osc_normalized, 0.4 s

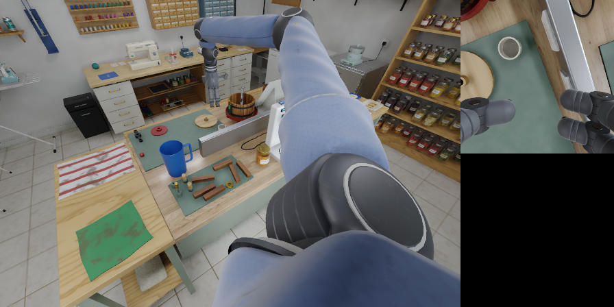R 778 -811 269, 0 -1 -100, -74 68 0, 42, tips 0 -33 163, 15 31 165, -15 32 165. Base. Head -53 43. Camera 107 -77 811, 44 -58 -69, -80 -60 0

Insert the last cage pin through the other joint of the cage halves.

[0.000, 0.000, 0.000, 0.000, 0.000, 0.000, -1.00, 0.000, -0.301, 0.042, 0.000, 0.270, 0.044, 0.000, 0.264, 0.044, 0.000, 0.000, 0.000, 0.000, 0.000]
